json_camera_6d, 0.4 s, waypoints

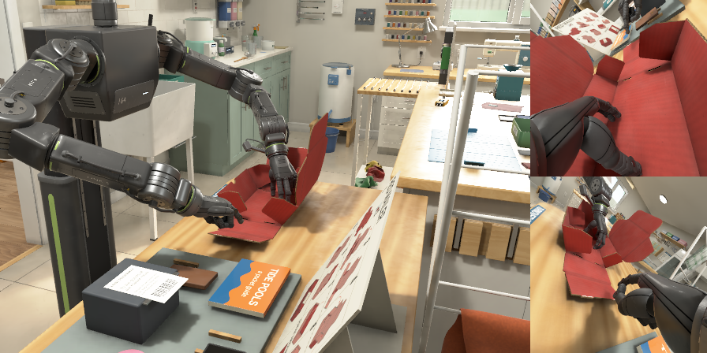R -92 124 1060, 21 86 47, 82 -41 40, 0, tips 28 65 79, 24 92 102, 4 34 54, -8 31 49, -19 31 46. L 37 60 1357, -1 94 33, -33 -32 89, 71, tips 12 3 104, 19 -79 106, 5 -81 104, -8 -35 53, -18 -34 48. Base. Camera 535, 2 -94 -34
{"right": {"position": [-0.092, 0.124, 1.060], "rotation": [-0.534, -0.298, 0.791, 0.819, -0.414, 0.397], "gripper": 0.000, "thumb": [0.028, 0.065, 0.079], "index": [0.024, 0.092, 0.102], "middle": [0.004, 0.034, 0.054], "ring": [-0.008, 0.031, 0.049], "little": [-0.019, 0.031, 0.046]}, "left": {"position": [0.037, 0.060, 1.357], "rotation": [-0.945, 0.097, -0.312, -0.326, -0.320, 0.890], "gripper": 0.071, "thumb": [0.012, 0.003, 0.104], "index": [0.019, -0.079, 0.106], "middle": [0.005, -0.081, 0.104], "ring": [-0.008, -0.035, 0.053], "little": [-0.018, -0.034, 0.048]}, "base": [0.000, 0.000, 0.000]}

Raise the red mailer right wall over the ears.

{"right": {"position": [-0.114, 0.183, 1.048], "rotation": [-0.590, -0.290, 0.753, 0.765, -0.499, 0.407], "gripper": 0.000, "thumb": [0.028, 0.065, 0.079], "index": [0.024, 0.092, 0.102], "middle": [0.004, 0.034, 0.054], "ring": [-0.008, 0.032, 0.050], "little": [-0.019, 0.031, 0.046]}, "left": {"position": [0.036, 0.075, 1.365], "rotation": [-0.945, 0.095, -0.312, -0.325, -0.332, 0.885], "gripper": 0.056, "thumb": [0.012, -0.002, 0.105], "index": [0.019, -0.078, 0.106], "middle": [0.005, -0.080, 0.105], "ring": [-0.009, -0.035, 0.053], "little": [-0.018, -0.034, 0.048]}, "base": [0.000, 0.000, 0.000]}
